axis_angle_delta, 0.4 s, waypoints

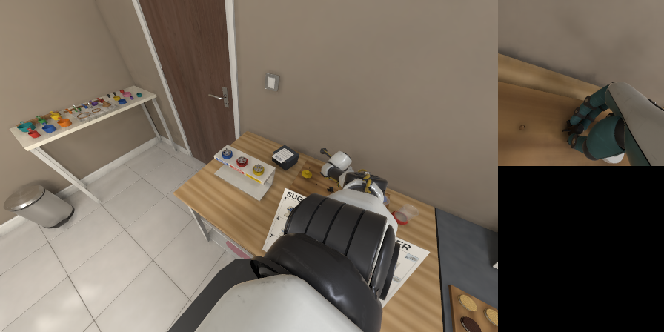R 62 -833 32, 0 0 -100, -30 -95 0, 10, tips 15 33 125, 24 59 126, 6 59 126, -10 40 66, -21 39 60. Base. Head -49 47. Camera 41 -67 757, 45 -51 -73, -75 -66 0

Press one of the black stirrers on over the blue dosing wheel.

position: 0.0 0.0 0.7; gripper: 0.0; thumb: 0.1 1.3 -0.5; index: -0.1 -0.5 -0.2; middle: 0.0 -0.4 -0.3; ring: 0.0 0.0 -0.4; little: 0.1 0.0 -0.3
base: 0.0 0.0 0.0
